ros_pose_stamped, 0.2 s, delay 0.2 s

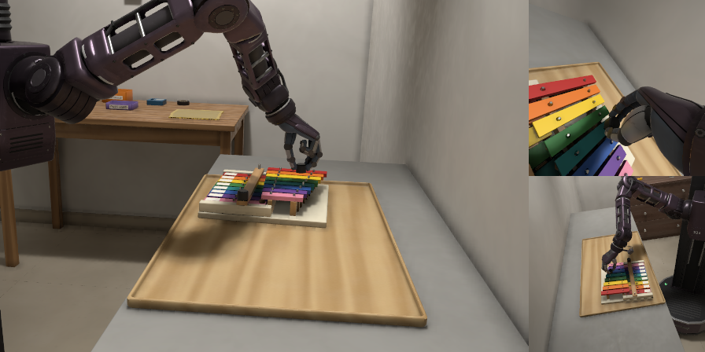R 479 -406 102, 0 -1 -100, 75 -66 0, 15, tips 13 25 104, 20 53 105, 5 53 105, -8 35 48, -18 35 43. Base. Camera -532 -981 401, 80 53 -27, 56 -83 4
pose: {position: {x: 0.4787, y: -0.4064, z: 0.1018}, orientation: {x: 0.911, y: 0.412, z: -0.002, w: 0.002}}
gripper: {position: 0.0152}
thumb: {thumb_x: 0.0125, thumb_y: 0.0253, thumb_z: 0.1044}
index: {index_x: 0.0199, index_y: 0.0527, index_z: 0.1055}
middle: {middle_x: 0.0052, middle_y: 0.0534, middle_z: 0.1054}
ring: {ring_x: -0.0080, ring_y: 0.0353, ring_z: 0.0479}
little: {little_x: -0.0182, little_y: 0.0349, little_z: 0.0433}
base: {forward: 0.0000, left: 0.0000, turn_left: 0.000}

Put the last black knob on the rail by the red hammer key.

pose: {position: {x: 0.5265, y: -0.3050, z: 0.1010}, orientation: {x: 0.784, y: 0.621, z: 0.001, w: -0.002}}
gripper: {position: 0.0002}
thumb: {thumb_x: 0.0134, thumb_y: 0.0359, thumb_z: 0.1015}
index: {index_x: 0.0191, index_y: 0.0478, index_z: 0.1042}
middle: {middle_x: 0.0050, middle_y: 0.0484, middle_z: 0.1035}
ring: {ring_x: -0.0090, ring_y: 0.0363, ring_z: 0.0469}
little: {little_x: -0.0180, little_y: 0.0348, little_z: 0.0433}
base: {forward: -0.0001, left: 0.0000, turn_left: 0.000}
